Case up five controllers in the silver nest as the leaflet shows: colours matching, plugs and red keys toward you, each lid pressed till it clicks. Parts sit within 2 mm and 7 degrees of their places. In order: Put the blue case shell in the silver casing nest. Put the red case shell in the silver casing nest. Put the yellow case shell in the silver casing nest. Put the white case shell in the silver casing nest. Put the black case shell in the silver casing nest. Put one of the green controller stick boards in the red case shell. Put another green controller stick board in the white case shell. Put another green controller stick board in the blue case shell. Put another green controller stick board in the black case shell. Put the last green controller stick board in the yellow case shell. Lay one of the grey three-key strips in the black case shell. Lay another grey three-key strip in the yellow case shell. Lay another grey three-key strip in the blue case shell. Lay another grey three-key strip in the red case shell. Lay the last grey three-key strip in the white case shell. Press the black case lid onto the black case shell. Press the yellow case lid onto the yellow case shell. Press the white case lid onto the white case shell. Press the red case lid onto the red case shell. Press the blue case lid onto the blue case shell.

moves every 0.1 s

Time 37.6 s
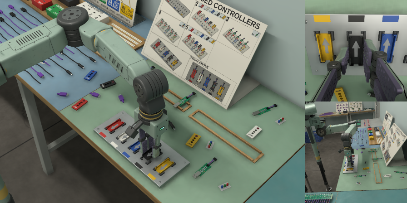C544 R502742449500600500431500573023e445684519

R500507500501501500500
R500505500
R500504500500500500500
R500503500500500501510
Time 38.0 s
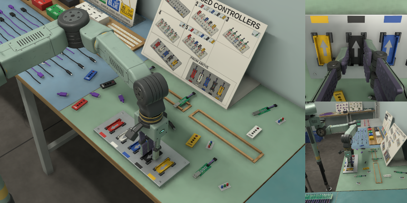C544 R502745449500600501432500573023e445685519

R500501500500500500507
R500500500500500500500
hold
hold
hold
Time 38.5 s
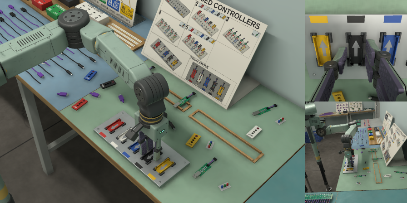C544 R502745449500600501432499573030e445686519

R500496500
R499490501
R499484504500498500500
R499481510500494500503
